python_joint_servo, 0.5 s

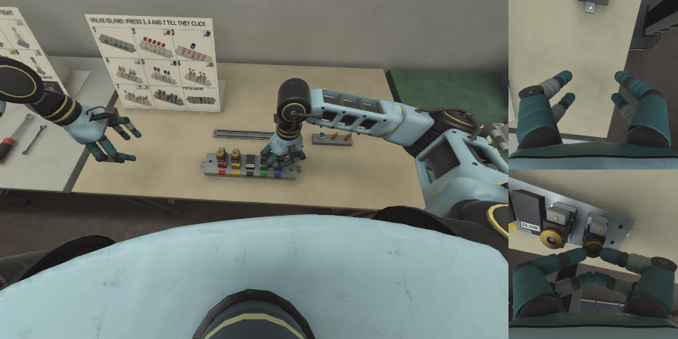R joints 61 42 -75 123 -103 100 -21, 333 -114 92, -15 -2 -99, 16 -99 0, 14, tips 19 -15 108, 19 15 108, -19 6 108, -19 -6 108. L joints 100 87 -101 119 101 -82 31, 388 321 166, 0 -22 -98, -100 2 0, 58, tips 19 37 131, 19 -37 131, -19 -36 131, -19 37 131. Torso joints 717. Base. Camera 111 -4 573, 39 -4 -92, -9 -100 0
right.servo_j([1.069, 0.732, -1.315, 2.140, -1.789, 1.744, -0.368])
right.gripper.move(0.014)
right.move_thumb(0.019, -0.015, 0.108)
right.move_index(0.019, 0.015, 0.108)
right.move_middle(-0.019, 0.006, 0.108)
right.move_ring(-0.019, -0.006, 0.108)
left.servo_j([1.746, 1.511, -1.762, 2.081, 1.756, -1.435, 0.533])
left.gripper.move(0.058)
left.move_thumb(0.019, 0.037, 0.131)
left.move_index(0.019, -0.037, 0.131)
left.move_middle(-0.019, -0.036, 0.131)
left.move_ring(-0.019, 0.037, 0.131)
torso.move(0.717)
base.move(0.000, 0.000, 0.000)

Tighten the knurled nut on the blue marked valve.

right.servo_j([0.950, 0.759, -1.202, 2.177, -1.869, 1.640, 0.753])
right.gripper.move(0.000)
right.move_thumb(0.019, -0.011, 0.106)
right.move_index(0.019, 0.010, 0.105)
right.move_middle(-0.019, 0.003, 0.105)
right.move_ring(-0.019, -0.002, 0.105)
left.servo_j([1.746, 1.510, -1.762, 2.080, 1.756, -1.435, 0.533])
